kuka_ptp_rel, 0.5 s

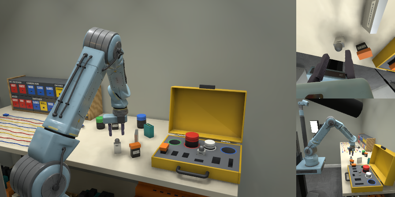R joints 15 34 27 106 -34 52 157, 551 34 101, 0 0 -100, 53 -85 0, 43. Torso joints 490. Base. Camera -336 -465 544, 89 37 -27, 38 -93 -2

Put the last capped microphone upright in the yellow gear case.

PTP_REL {A1 -3.71, A2 2.25, A3 -5.15, A4 1.53, A5 2.87, A6 -5.60, A7 1.83}
